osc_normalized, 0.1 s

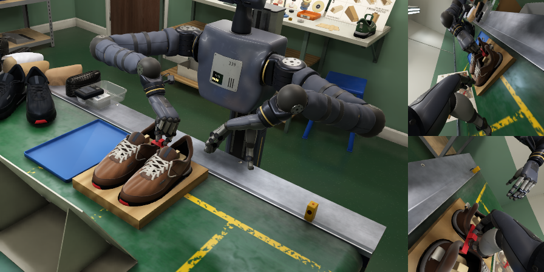R 487 32 921, 31 0 -95, -2 100 -1, 6, tips 16 31 125, 16 60 126, 6 45 63, -10 43 56, -22 42 51. L 520 301 1003, 41 1 -91, -7 100 -2, 96, tips 15 12 123, 21 -106 124, 4 -106 125, -13 -107 122, -28 -104 102. Base. Camera 1322 759 1608, -71 -49 -51, -61 79 9

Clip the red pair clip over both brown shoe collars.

[0.000, 0.000, 0.000, 0.000, 0.000, 0.000, 0.67, 0.000, -0.015, -0.001, 0.000, 0.022, -0.001, 0.000, -0.003, 0.016, 0.000, -0.010, 0.009, -0.002, -0.006, 0.013, 0.000, 0.000, 0.000, 0.000, 0.000, 0.000, -1.00, 0.000, 0.000, 0.000, 0.000, 0.000, 0.000, 0.000, 0.000, 0.000, 0.000, 0.000, 0.000, 0.000, 0.000, 0.000, 0.000, 0.000, 0.000]
